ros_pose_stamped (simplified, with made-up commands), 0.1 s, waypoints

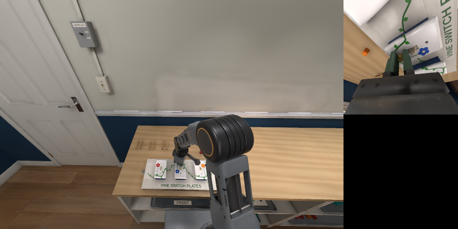R 413 116 72, 0 0 -100, -92 39 0, 14. Base. Camera 26 167 731, 80 0 -60, 1 -100 0
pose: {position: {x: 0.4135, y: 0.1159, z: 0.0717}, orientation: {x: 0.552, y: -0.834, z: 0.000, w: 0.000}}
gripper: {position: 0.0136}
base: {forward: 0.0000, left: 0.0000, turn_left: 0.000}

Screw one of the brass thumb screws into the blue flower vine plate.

pose: {position: {x: 0.4139, y: 0.1150, z: 0.0703}, orientation: {x: 0.554, y: -0.832, z: 0.001, w: 0.000}}
gripper: {position: 0.0195}
